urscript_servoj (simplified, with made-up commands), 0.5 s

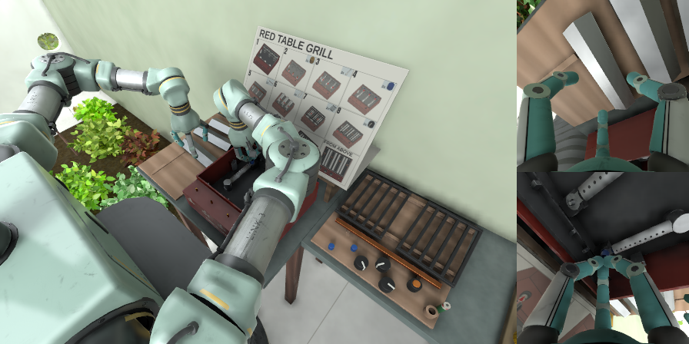R joints 83 -12 -91 63 -136 102 104, 533 149 73, 16 0 -99, -49 87 -8, 0, tips 0 -7 148, 7 5 148, -7 4 148. L joints 91 61 -105 108 -121 92 16, 452 351 59, 0 0 -100, 100 -7 0, 80, tips 0 48 147, 42 -24 147, -42 -24 146. Torso joints 400. Base. Camera 147 -286 676, 44 47 -77, 67 -74 -7
right: servoj([1.4568, -0.2020, -1.5895, 1.1007, -2.3809, 1.7829, 1.8112])
right: rq_move(255)
right: set_thumb([0.000, -0.007, 0.148])
right: set_index([0.007, 0.005, 0.148])
right: set_middle([-0.007, 0.004, 0.148])
left: servoj([1.5959, 1.0733, -1.8287, 1.8844, -2.1171, 1.6053, 0.2752])
left: rq_move(111)
left: set_thumb([0.000, 0.048, 0.147])
left: set_index([0.042, -0.024, 0.147])
left: set_middle([-0.042, -0.024, 0.146])
set_torso([0.400])
set_base([0.000, 0.000, 0.0000])

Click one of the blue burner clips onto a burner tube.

right: servoj([1.4412, -0.2034, -1.5943, 1.0929, -2.3875, 1.7695, 1.8142])
right: set_thumb([0.000, -0.002, 0.145])
right: set_index([0.002, 0.001, 0.144])
right: set_middle([0.000, 0.000, 0.144])
